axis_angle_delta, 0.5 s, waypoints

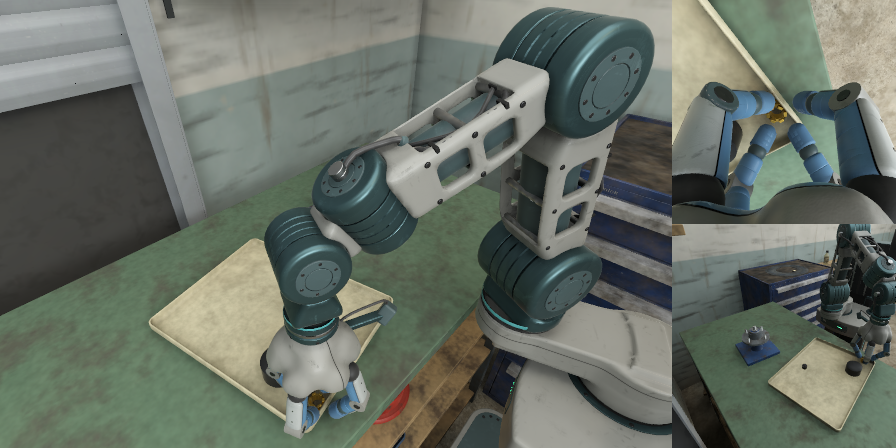R 360 335 31, 0 1 -100, -36 93 2, 26, tips 0 -26 158, 26 0 158, 0 19 153, -26 0 158. Base. Camera 157 502 525, 56 -58 -60, -73 -68 -2

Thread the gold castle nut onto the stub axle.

position: 0.0 -0.1 0.9; rotation: -0.99 -0.11 -0.12 0.9; gripper: 5.1; thumb: 0.0 0.0 0.0; index: 0.0 0.0 0.0; middle: 0.0 2.6 1.0; ring: -0.1 0.0 0.0
base: 0.0 0.0 0.0
